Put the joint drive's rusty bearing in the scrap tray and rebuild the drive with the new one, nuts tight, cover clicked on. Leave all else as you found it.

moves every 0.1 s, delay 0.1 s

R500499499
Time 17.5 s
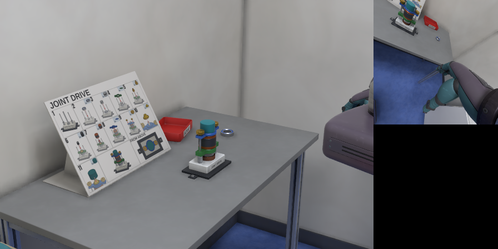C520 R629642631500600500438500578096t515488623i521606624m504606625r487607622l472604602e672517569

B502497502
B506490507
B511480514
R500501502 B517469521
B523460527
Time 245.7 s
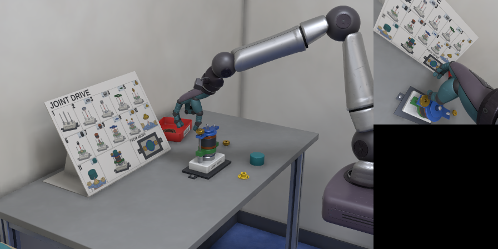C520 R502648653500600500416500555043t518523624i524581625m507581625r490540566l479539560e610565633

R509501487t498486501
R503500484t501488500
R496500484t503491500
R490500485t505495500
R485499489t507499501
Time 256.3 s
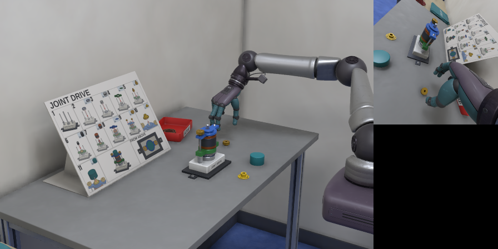C520 R534667700500600499420500440067t515506624i524587625m507588625r490540566l479539560e635614684

R501523501
R501515499
R501508499
hold
hold
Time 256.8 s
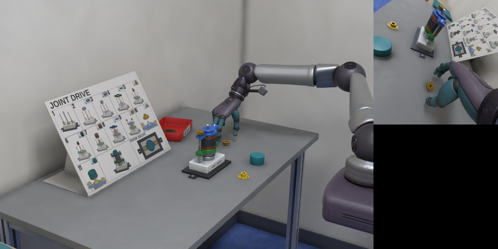C520 R535677701500600500420500440067t515506624i524587625m507588625r490540566l479539560e635619686

R500499499
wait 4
R500499499
hold
hold
R500506498t500514500i500487500m500488500
R501513498
R501515499t500513500i500488500m500488500e501511503
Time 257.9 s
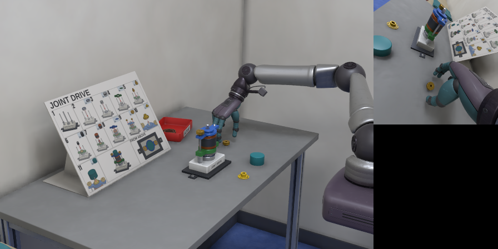C520 R535678701500600500420500440054t515512624i524581625m507582626r490540566l479539560e635619686

R501511499t500510500i500488500m500488500
Rt500509500i500488500m500488500
Rt500509500i500489500m500488500
Rt500508500i500494500m500494500
Rt500503500i500497500m500496500
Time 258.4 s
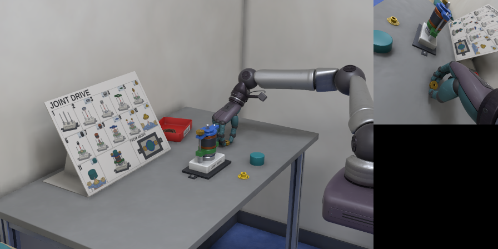C520 R535681701500600500420500440021t515528625i524563626m507564626r490540566l479539560e636622687

Rm499498499
Rt501506498i499496499m499496498r500500498l500500498
Rt501510497i499494498m499495498r500500497
Rt501511497l501500497
R500494499t501512497i499492498m500494498r500500497
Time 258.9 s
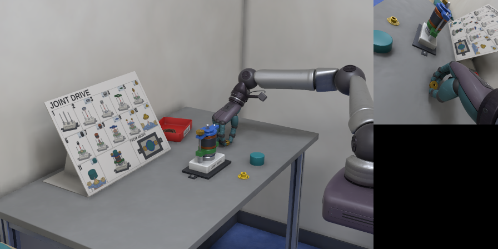C520 R535681701500600500420500440018t515529624i524562626m506562625r490540564l479539558e636622687

R500487499r500500497l501501497
R500473498
R500460497500499500500r500500497l500500498
R498447492500497500500l500500498
R496439486500495500500r500501497l500500498e491475491
